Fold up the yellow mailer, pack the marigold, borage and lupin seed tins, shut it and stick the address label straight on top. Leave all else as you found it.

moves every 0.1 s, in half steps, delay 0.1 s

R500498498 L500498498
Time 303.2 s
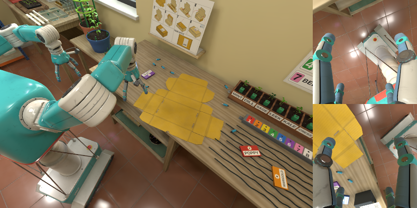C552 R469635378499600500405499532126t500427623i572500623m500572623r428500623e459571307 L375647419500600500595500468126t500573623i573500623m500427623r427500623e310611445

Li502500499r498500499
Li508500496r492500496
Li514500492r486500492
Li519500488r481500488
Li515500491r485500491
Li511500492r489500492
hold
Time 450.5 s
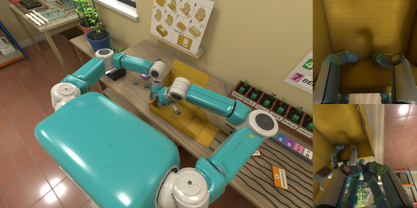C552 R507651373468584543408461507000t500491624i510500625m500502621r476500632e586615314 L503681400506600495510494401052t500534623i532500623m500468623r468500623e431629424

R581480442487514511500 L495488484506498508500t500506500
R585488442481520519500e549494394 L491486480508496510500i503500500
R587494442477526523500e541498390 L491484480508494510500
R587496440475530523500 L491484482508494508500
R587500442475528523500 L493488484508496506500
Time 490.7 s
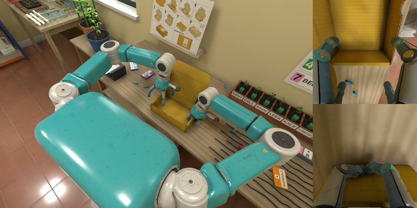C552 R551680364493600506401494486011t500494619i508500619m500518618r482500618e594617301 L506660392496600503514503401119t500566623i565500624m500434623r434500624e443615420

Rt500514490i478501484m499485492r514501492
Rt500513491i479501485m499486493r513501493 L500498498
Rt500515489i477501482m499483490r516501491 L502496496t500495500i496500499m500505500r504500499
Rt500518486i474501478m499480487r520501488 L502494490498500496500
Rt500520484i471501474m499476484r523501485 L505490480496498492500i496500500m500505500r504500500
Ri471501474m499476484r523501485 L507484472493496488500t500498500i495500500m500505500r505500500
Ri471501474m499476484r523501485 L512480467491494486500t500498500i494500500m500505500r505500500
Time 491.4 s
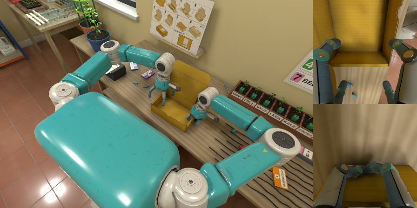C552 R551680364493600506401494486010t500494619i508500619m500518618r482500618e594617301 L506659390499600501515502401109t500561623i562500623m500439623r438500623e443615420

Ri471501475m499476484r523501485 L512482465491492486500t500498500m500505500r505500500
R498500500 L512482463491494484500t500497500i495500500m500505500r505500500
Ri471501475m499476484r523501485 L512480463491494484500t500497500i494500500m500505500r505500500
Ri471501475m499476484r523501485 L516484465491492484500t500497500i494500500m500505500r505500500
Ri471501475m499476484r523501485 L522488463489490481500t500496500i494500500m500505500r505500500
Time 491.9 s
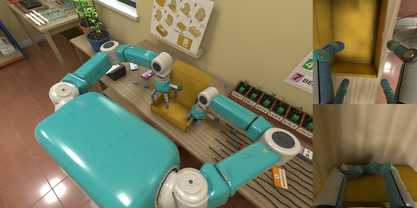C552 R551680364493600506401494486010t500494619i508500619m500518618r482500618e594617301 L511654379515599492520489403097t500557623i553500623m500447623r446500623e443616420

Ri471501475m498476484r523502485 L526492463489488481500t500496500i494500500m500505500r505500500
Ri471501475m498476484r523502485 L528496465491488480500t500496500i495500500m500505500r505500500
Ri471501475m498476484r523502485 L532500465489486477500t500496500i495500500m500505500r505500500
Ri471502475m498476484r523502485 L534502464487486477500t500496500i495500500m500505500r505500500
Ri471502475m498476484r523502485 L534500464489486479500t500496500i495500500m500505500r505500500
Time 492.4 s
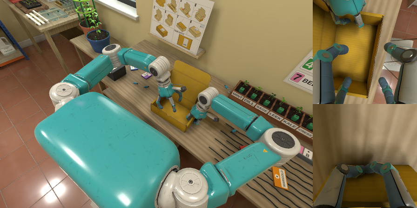C552 R551680364493600505401494486010t500494619i508500619m500518618r482500618e594617301 L519653369535592486528475407084t500551623i546500623m500453623r452500623e445621419

Ri471502475m498476484r523502485 L532500463489486479500t500496500i495500500m500505500r505500500
Ri471502475m498476484r523502485 L527500469489488481500t500496500i495500500m500505500r505500500
Rt499520483i471502475m498476483r523502484 L519500479491492488500t500496500i495500500m500505500r505500500
Rt499520483i471502475m498476483r523502484 L511500486494496494500t500495500i495500500m500505500r505500500
Rt499520483i471502475m498476483r523502484 Lt500495500i495500500m500505500r505500500
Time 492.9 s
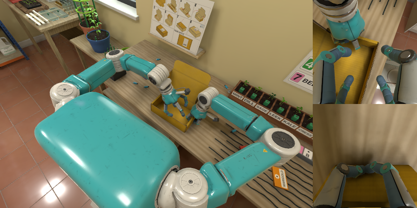C552 R551680364493600505401494486010t500494619i508500619m500518618r482500618e594617301 L527654362551584482533462414072t500545623i539500623m500460623r459500623e448626417

Ri472502475m498476483r523502484 Lt500495500i495500500m500505500r505500500
Rt499520484i472502476m498476484r523502485 Lt500495500i495500500m500505500r505500500
Rt499520484i472502476m498476484r523503485 Lt500495500i495500500m500505500r505500500
Rt499520484i472502476m498476484r523503485 Lt500495500i495500500m500505500r505500500
Rt499520484i472502476m498476483r523503485 Lt500495500i495500500m500505500r505500500
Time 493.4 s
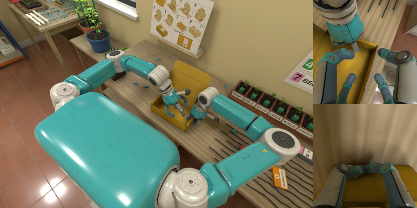C552 R551680364493600505401494486010t500494619i508500619m500518618r482500618e594617301 L527654361551584481533461414059t500538623i533500623m500466623r465500623e448626417

Rt499519484i472502476m498476483r523503485 Lt500495500i495500500m500505500r505500500
Rt499519484i472502476m498476483r523503485 Lt500495500i495500500m500505500r505500500
Rt499519484i472502476m498476483r523503484 Lt500495500i495500500m500505500r505500500
Rt499519484i472502476m497476483r523503484 Lt500495500i495500500m500505500r505500500
Rt499519484i472503476m497475483r523503484 Lt500495500i495500500m500505500r505500500
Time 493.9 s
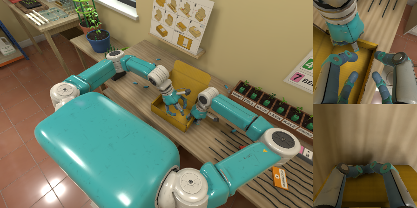C552 R551680364493600505401494486010t500494619i508500619m500518618r482500618e594617301 L527654361551584481533461414043t500530623i525500623m500474623r473500623e448626417

Rt499519484i472503477m497475483r523503485 Lt500495500i495500500m500505500r505500500
Rt499519484i472503477m497475483r523503484 Lt500495500i495500500m500505500r505500500
Rt499519484i472503477m497475482r523503484 Lt500495500i495500500m500505500r505500500
Rt499519484i472503477m497475482r523503484 Lt500495500i495500500m500505500r505500500
Rt499519484i472503477m497475482r523503484 Lt500495500i495500500m500505500r505500500
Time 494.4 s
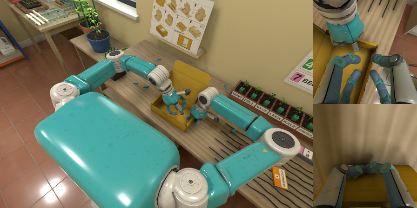C552 R551680364493600505401494486010t500494619i508500619m500518618r482500618e594617301 L527654361551584482533461414029t500523623i518500623m500481623r480500623e448626417

Rt499519484i473503477m497475482r523503484 Lt500495500i495500500m500505500r505500500
Rt499519484i473503477m497475482r524503484 Lt500495500i495500500m500505500r505500500
Rt499519484i473503477m497475482r524503484 Lt500495500i495500500m500505500r505500500
Rt499519484i473503477m497475482r524503484 Lt500495500i495500500m500505500r506500500
Rt499519484i473503478m497475482r524503484 Lt500495500i494500500m500506500r506500500
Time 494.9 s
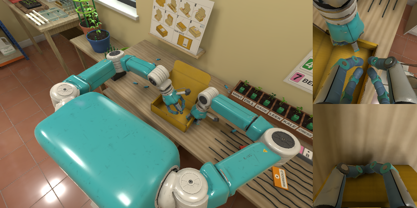C552 R551680364493600505401494486010t500494619i508500619m500518618r482500618e594617301 L527654361551584482533461414016t500516623i512500623m500487623r486500623e448626417

Rt499519484i473503478m497475482r524503484 Lt500495500i494500500m500506500r506500500
Rt499519485i473503478m497475482r524503484 Lt500495500i494500500m500506500r506500500
Rt499519485i473503478m497475482r524503484 Lt500495500i495500499m500506499r506500499
Rt499519485i473503478m497475482r524503484 Lt500495500r506500499
Rt499519484i473503478m497475481r524503483 Lt500494499
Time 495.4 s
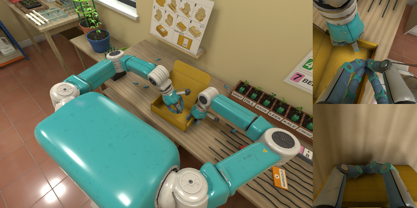C552 R551680364493600505401494486010t500494619i508500619m500518618r482500618e594617301 L527654361551584482533461414004t500509624i507500625m500492625r492500624e448626417

Rt499519484i473503478m497475481r524503483 L500498498t500496498i492500497m500508497r507500497
Rt499519484i473503478m497474481r524503483 Lt500494496i490500495m500511495r509500495
Rt499519484i473503478m497474481r524504483 L502496498t500494497r509500495
Rt499519484i473503478m497474481r524504483 L502496496
Rt499519484i473503478m497474481r524504483 L502498496
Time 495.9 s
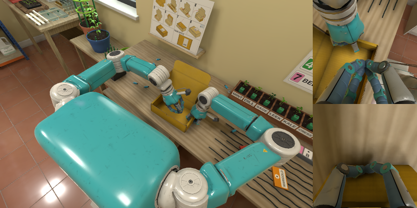C552 R551680364493600505401494486010t500494619i508500619m500518618r482500618e594617301 L528653361551584481533461414001t500508624i506500625m500493625r493500624e448626417

Rt499519485i474503479m497474481r524504484 L502498498t500495497
Rt499519485i474504479m497474481r524504483 L502498498i492500495m500509495
Rt499519485i474504479m497474481r524504483 L502498496
Rt499519485i474504479m497474481r524504483 L502498496
Rt499519485i474504479m497474481r524504483
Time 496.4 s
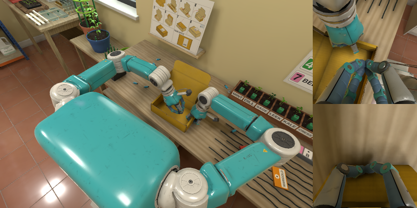C552 R551680364493600505401494486010t500494619i508500619m500518618r482500618e594617301 L529654361551584481533461414001t500508624i506500624m500493625r494500624e449626416

Rt499519484i474504479m497474480r524504483 L502496498
Rt499519484i474504479m497474480r524504483 Lr508500496
Rt499519485i474504480m497474481r524504483 L502498496i492500496
Rt499519485i474504480m497474481r524504483 L506504492
Rt499519485i474504480m497474480r524504483 L515510487t500496497m500508495
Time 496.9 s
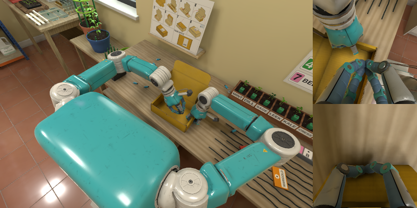C552 R551680364493600505401494486010t500494619i508500619m500518618r482500618e594617301 L529654360551584482533461414001t500508624i506500624m500493625r494500624e450626416

Rt499519485i474504480m497474480r524504483 L527520477
Rt499519485i474504480m497474480r525504483 L535530470i493500496r507500496
Rt499519485i474504480m497474480r525504483 L535532472
Rt499519485i474504480m496474480r525504483 L529530475
Rt499518485i475504480m496473480r525504483 L517526485m500508496r507500496
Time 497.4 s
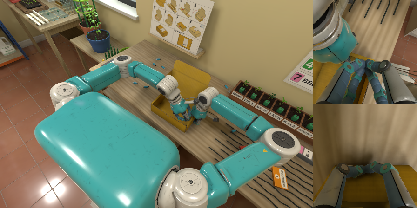C552 R551680364493600505401494486010t500494619i508500619m500518618r482500618e594617301 L538662353551584481533461414002t500508623i506500624m500493624r494500624e458630410

Rt499518485i475504480m496473480r525504483 L506520494
Rt499518485i475504481m496473480r525504483 L500516500
Rt499518485i475504481m496473480r525504483 L498516500
Rt499518485i475504481m496473480r525504483 L498520502r506500497
Rt499518485i475504480m496473479r525504482 L498524502m500507496r505500497
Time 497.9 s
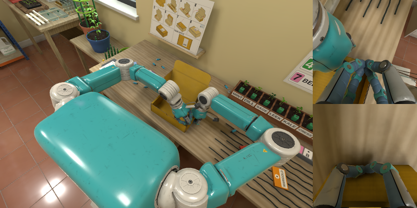C552 R551680364493600505401494486010t500494619i508500619m500518618r482500618e594617301 L539666352552584481532461414002t500508623i506500624m500493624r495500623e458632409

Rt499518485i475504481m496473479r525504482 L498526502t500496498r504500498
Rt499518485i475504481m496473479r525504482 L500526502
Rt499518485i475504481m496473479r525504482 Li493500496r503500499
Rt499518485i475505481m496473479r525504482
Rt499518485i475505481m496473479r525504482 Lt500497498m500507496r502500499
Rt499518485i475505481m496473479r525505482 Li491500498
Rt499516488i479505485m496479485r519505488 Li490500498
Rt499511492i486506492m495486491r512506493
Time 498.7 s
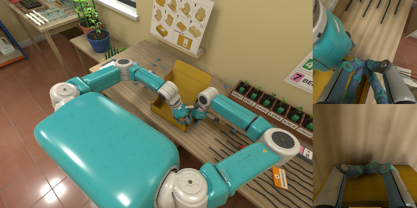C552 R551680364493600505401494486010t500494619i508500619m500518618r482500618e594617301 L539666353553583481531460414004t500509623i507500624m500492624r496500621e458633410

Rt499508495i492506496m495491494r507506496 Li493500496
Rt499505497i496506498m495495496r503506498 Lm500507496
Rt499503498i499505500m495497498r500506500 Lt500497498
Rt499502499i500504501m495500500r498506501
Rt499502500i501504501m496500500r499506500 Lr502500499
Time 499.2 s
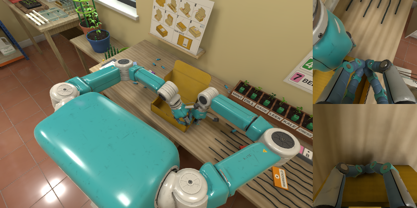C552 R551680364493600505401494486012t500493619i508500619m500518618r481500618e594617301 L539666353553583481531460414004t500509623i507500624m500492624r496500621e458633410

Rt499501500i501503501m496499500r500505500
Rt499505500i497503500m496496499r503505499 Lm500506497
R500498500t499505499i497503500m496497499r503505499
Rt499505499i496503499m496497499r502505499
Rt499505498i497503499m496497499r502504499
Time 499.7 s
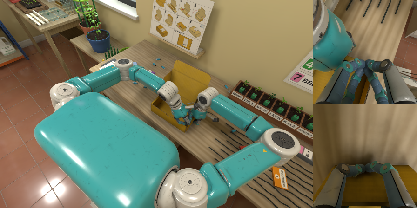C552 R551680364493600506401494486013t500493621i509500621m500519619r480500619e594617301 L539666353553583481532460414004t500509622i507500623m500492624r495500621e458633409

Rt499503499i498502500m497498500r501503500
Rt500501500i499501500m499499500r500501500 Lt500498499i492500497
Rt500499500i501500500m500501500r499500500
Rt500498500i503500500m500502500r498500500
Rt500496500i504500500m500504500r497500500
Ri504500500m500504500r496500500
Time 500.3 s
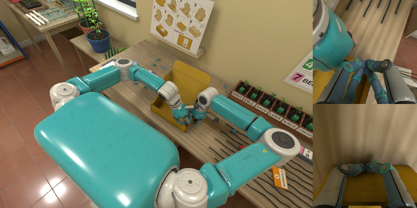C552 R551680364493600506401494486018t500490622i511500622m500521619r478500619e594617301 L539667353553583481532460414004t500509623i507500623m500492624r495500621e458633409

Rt500497500
Rm500501500r497500500 Lt500498498r502500499
Rm500498500
Rm500495499
Rm500494499
Rm500493499
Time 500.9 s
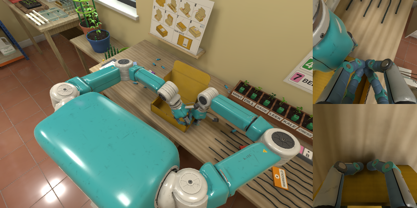C552 R551680364493600506401494486020t500487622i514500622m500521619r474500619e594617301 L539667353553583481532461414004t500509622i506500623m500492624r495500621e458633409

hold
Rm500495499
Rm500495499
Rm500494499 L498524500m500505497
Rm500494498 L498526500
Rm500494498r501500501 L498530502
Rm500494497r501500500 L498532502
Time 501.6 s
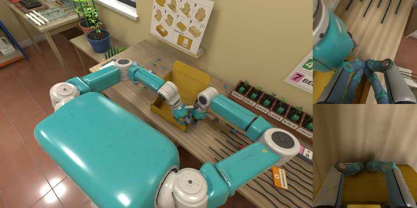C552 R551680364493600506401494486016t500487622i514500622m500517620r474500619e594617301 L539667353553583481531460414005t500509622i506500623m500491624r495500621e457633410

Rm500494497r501500500 Li492500497
Rm500493497
hold
Rm500493497
Rm500493496
hold
hold
Rt500501499m500493496
Li491500497
Rm500493495
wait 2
Rm500492496
Lr502500499
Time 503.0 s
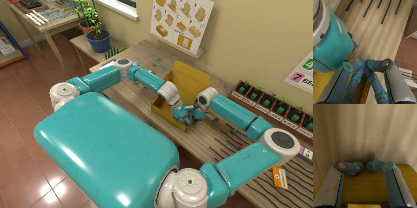C552 R551680364493600506401494486015t500487621i514500622m500516618r475500620e594617301 L539667353554582481531460414005t500509622i506500623m500491624r495500621e457634410

Ri501500500m500493496
Rt500488501i511500501m500501500r492500502
Rt500484501m500504502r488500503
Rt500486501i510500501m500507503r486500503
R502498500t500495501m500508503r488500502
Rm500508503r491500501
R500498502m500505502
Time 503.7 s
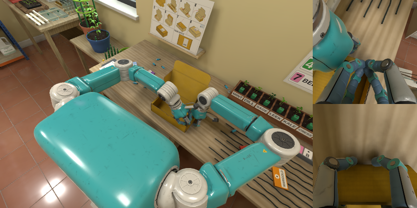C552 R551680364493600506401494486038t500473623i525500623m500524622r459500623e594617301 L539667353554582481531460414005t500509622i506500623m500491624r495500621e457634410

Ri501500500
R500498502r500500501
R500498502r502500500
Rr503500500
Rr504500500
hold
